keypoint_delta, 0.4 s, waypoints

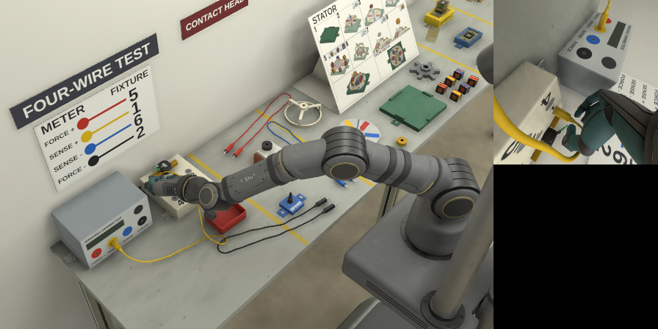R -217 1054 960, -22 41 89, -97 -2 -23, 8, tips 14 25 90, 15 54 91, 6 36 62. Base. Camera 1130, 0 72 69, 100 1 0

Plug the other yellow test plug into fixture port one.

R538441484534517494532518502t500500500i500500500m500500500 B500500500
